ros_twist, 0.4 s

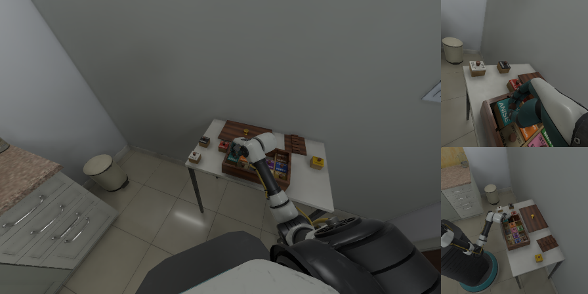R 490 -265 119, 8 21 -97, 100 2 8, 9, tips 15 34 124, 23 58 125, 6 59 125, -10 43 56, -22 42 51. Base. Camera 66 -32 699, 63 -23 -74, -35 -94 0

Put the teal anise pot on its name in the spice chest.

twist: {linear: {x: -0.002, y: 0.015, z: -0.007}, angular: {x: 0.01, y: 0.02, z: 0.04}}
gripper: {position: 0.000}
thumb: {thumb_x: 0.000, thumb_y: 0.000, thumb_z: 0.000}
index: {index_x: 0.000, index_y: 0.000, index_z: 0.000}
middle: {middle_x: 0.000, middle_y: 0.000, middle_z: 0.000}
ring: {ring_x: 0.000, ring_y: 0.000, ring_z: 0.000}
little: {little_x: 0.000, little_y: 0.000, little_z: 0.000}
cmd_vel: {linear: {x: 0.000, y: 0.000}, angular: {z: 0.000}}
